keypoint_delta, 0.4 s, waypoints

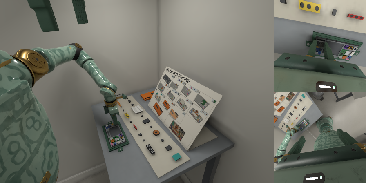R -121 6 277, 0 100 0, -5 0 -100, 110. L -181 562 646, -1 100 -1, 39 0 -92, 25. Base. Camera 603, -4 50 87, 100 8 0

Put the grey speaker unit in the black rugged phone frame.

R500500500 L501510499497501506501501495 B500500500
